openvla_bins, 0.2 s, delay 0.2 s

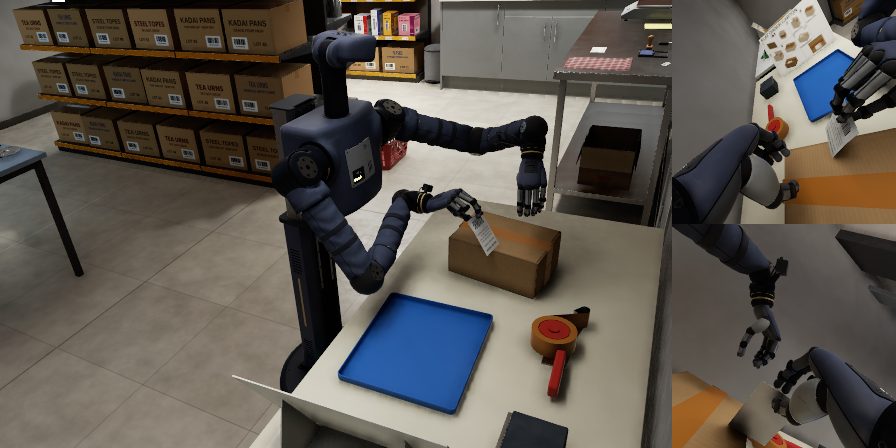R 398 -24 1602, 77 61 -19, 33 -64 -70, 10, tips 15 31 125, 24 57 126, 7 57 125, -10 40 66, -21 39 59. L 525 -46 1579, 9 87 49, 28 -49 82, 35, tips 15 -22 124, 21 -72 125, 4 -72 125, -13 -73 122, -27 -74 109. Base. Camera 1786, -9 -87 -49

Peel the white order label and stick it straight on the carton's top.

128 128 128 128 128 128 0 129 135 127 127 128 127 128 129 127 128 128 128 128 128 127 128 128 128 128 128 128 94 128 128 128 128 128 128 128 128 128 128 128 128 128 128 128 128 128 128
